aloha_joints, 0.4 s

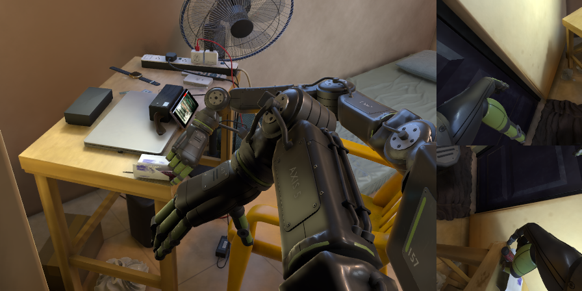R joints 44 77 -50 72 128 -58 -117, 504 -501 14, 54 -8 -84, 17 99 1, 22, tips 14 20 124, 16 73 126, 6 43 66, -10 42 59, -22 41 53. L joints 119 16 -84 105 83 -95 88, 426 -19 275, 0 0 -100, -100 0 0, 96, tips 15 12 123, 21 -106 124, 4 -106 125, -13 -107 122, -28 -104 102. Torso joints 241. Camera 425 415 721, -3 -83 -56, -100 2 2
[2.075, 0.286, -1.467, 1.828, 1.455, -1.665, 1.529, 1.00, 0.015, 0.012, 0.123, 0.021, -0.106, 0.124, 0.004, -0.106, 0.125, -0.013, -0.107, 0.122, -0.028, -0.104, 0.102, 0.770, 1.346, -0.868, 1.249, 2.232, -1.009, -2.034, 0.23, 0.014, 0.020, 0.124, 0.016, 0.073, 0.126, 0.006, 0.043, 0.066, -0.010, 0.042, 0.059, -0.022, 0.041, 0.053, 0.241]

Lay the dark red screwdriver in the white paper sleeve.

[2.075, 0.286, -1.467, 1.828, 1.455, -1.665, 1.530, 1.00, 0.015, 0.012, 0.123, 0.021, -0.106, 0.124, 0.004, -0.106, 0.125, -0.013, -0.107, 0.122, -0.028, -0.104, 0.102, 0.789, 1.360, -0.860, 1.267, 2.219, -1.026, -2.004, 0.24, 0.015, 0.020, 0.124, 0.015, 0.073, 0.125, 0.006, 0.043, 0.074, -0.010, 0.041, 0.063, -0.022, 0.040, 0.058, 0.241]
